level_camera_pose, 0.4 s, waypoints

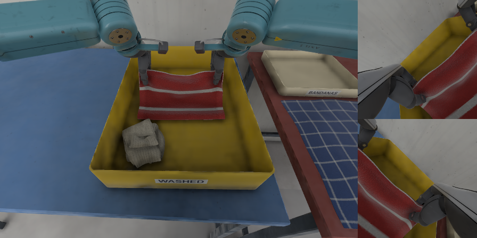R 112 308 424, 0 100 -2, 2 2 100, 2, tips 15 33 125, 22 50 126, 5 50 126. L -100 310 427, 0 100 -2, -1 -2 -100, 5, tips 14 -30 125, 20 -50 125, 3 -51 125. Base. Head 0 50. Camera 407, 0 77 64, 100 0 0
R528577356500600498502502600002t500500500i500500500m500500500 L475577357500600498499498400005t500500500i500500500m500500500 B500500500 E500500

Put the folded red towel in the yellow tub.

R528588371499598483501517598000t501517495i498489495m500495497 L476589372499598483499483402000t503483495i499510496m501506498
